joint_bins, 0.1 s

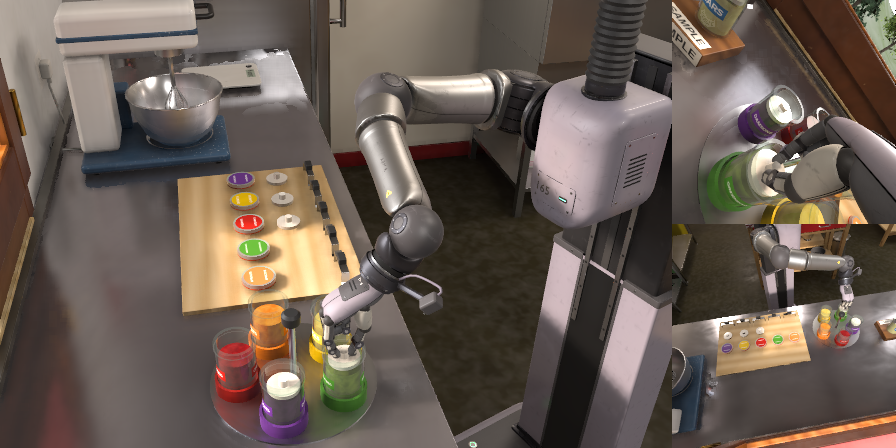R joints 103 10 73 84 -113 -79 98, 566 57 962, 0 0 -100, 94 -34 0, 1, tips 13 31 104, 13 51 105, 6 38 53, -8 36 47. Torso joints 768. Base. Camera 964 690 1658, -44 -72 -55, -85 52 0

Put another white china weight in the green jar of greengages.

128 128 128 128 128 128 128 1 128 128 128 128 128 128 128 128 128 128 128 128 128 128 128 128
